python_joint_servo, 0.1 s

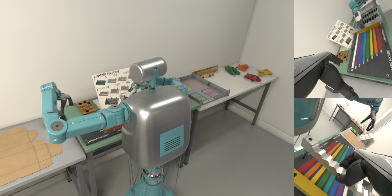R joints 81 38 -70 113 91 -68 -19, 417 -51 108, 0 0 -100, 0 100 0, 16, tips 15 30 124, 24 61 125, 6 61 125. L joints 91 95 -62 109 115 -76 -29, 400 418 228, 0 0 -100, -71 71 0, 96, tips 15 12 123, 21 -106 124, 4 -106 125. Torso joints 274. Base. Camera -765 658 970, 69 -51 -50, -57 -82 5
right.servo_j([1.406, 0.662, -1.225, 1.979, 1.596, -1.190, -0.334])
right.gripper.move(0.016)
right.move_thumb(0.015, 0.030, 0.124)
right.move_index(0.024, 0.061, 0.125)
right.move_middle(0.006, 0.061, 0.125)
left.servo_j([1.585, 1.660, -1.082, 1.897, 2.014, -1.329, -0.513])
left.gripper.move(0.096)
left.move_thumb(0.015, 0.012, 0.123)
left.move_index(0.021, -0.106, 0.124)
left.move_middle(0.004, -0.106, 0.125)
torso.move(0.274)
base.move(0.000, 0.000, 0.000)

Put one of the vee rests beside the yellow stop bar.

right.servo_j([1.395, 0.659, -1.228, 1.973, 1.595, -1.184, -0.350])
right.gripper.move(0.001)
right.move_thumb(0.018, 0.055, 0.115)
right.move_index(0.022, 0.050, 0.121)
right.move_middle(0.005, 0.049, 0.120)
left.servo_j([1.585, 1.661, -1.082, 1.897, 2.015, -1.328, -0.513])
